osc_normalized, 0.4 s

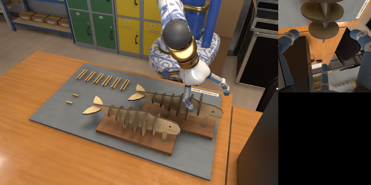R 489 317 205, -31 36 -88, -89 23 40, 120, tips 0 -68 146, 59 34 146, -59 34 147. Base. Camera 1045 424 686, -62 -41 -67, -55 84 -1

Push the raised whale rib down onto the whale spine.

[-0.002, 0.002, -0.016, 0.003, -0.006, 0.007, -0.68, 0.000, 0.016, 0.001, -0.010, -0.007, 0.000, 0.007, -0.007, 0.000, 0.000, 0.000, 0.000]
